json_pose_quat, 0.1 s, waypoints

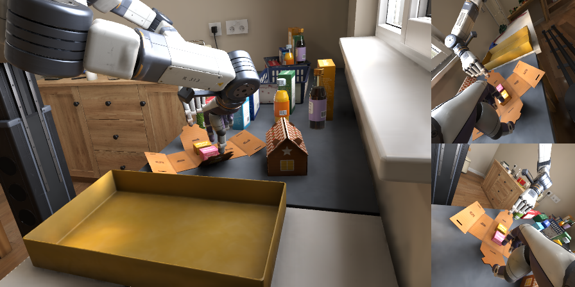R 485 -22 79, -7 11 -99, -55 82 13, 29, tips 15 16 124, 15 77 125, 7 44 75, -10 40 66, -22 40 59. L 357 160 77, 5 -11 -99, -41 91 -12, 30, tips 15 -15 125, 15 -76 125, 6 -44 74, -10 -40 66, -22 -39 59. Base. Camera 677 -716 369, -25 89 -38, 97 23 -9
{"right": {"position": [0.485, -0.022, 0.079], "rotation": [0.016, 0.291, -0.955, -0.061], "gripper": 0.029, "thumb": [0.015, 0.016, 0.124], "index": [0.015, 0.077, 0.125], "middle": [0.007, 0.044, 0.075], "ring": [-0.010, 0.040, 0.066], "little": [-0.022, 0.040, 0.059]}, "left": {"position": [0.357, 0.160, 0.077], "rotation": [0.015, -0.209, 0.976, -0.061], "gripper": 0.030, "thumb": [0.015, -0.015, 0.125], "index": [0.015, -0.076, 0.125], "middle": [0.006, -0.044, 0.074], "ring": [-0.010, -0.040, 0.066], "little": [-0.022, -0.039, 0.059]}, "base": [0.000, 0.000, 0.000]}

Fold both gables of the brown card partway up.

{"right": {"position": [0.474, -0.006, 0.093], "rotation": [0.021, 0.290, -0.954, -0.069], "gripper": 0.012, "thumb": [0.016, 0.033, 0.122], "little": [-0.021, 0.040, 0.059]}, "left": {"position": [0.368, 0.144, 0.091], "rotation": [0.016, -0.207, 0.976, -0.070], "gripper": 0.010, "thumb": [0.015, -0.035, 0.121], "middle": [0.006, -0.044, 0.073], "little": [-0.021, -0.039, 0.059]}}
